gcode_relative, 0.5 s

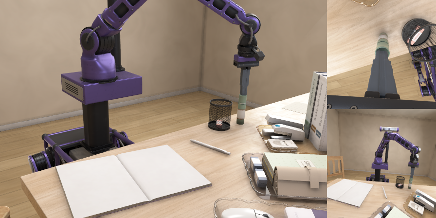R 484 350 878, -4 7 -100, -45 -89 -5, 0. Camera 1202 -590 1193, -74 59 -32, 61 79 2

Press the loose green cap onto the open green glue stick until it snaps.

G91 G1 X-0.4 Y-0.2 Z-0.3 A-1.9 B-3.6 C-0.3 S0.0
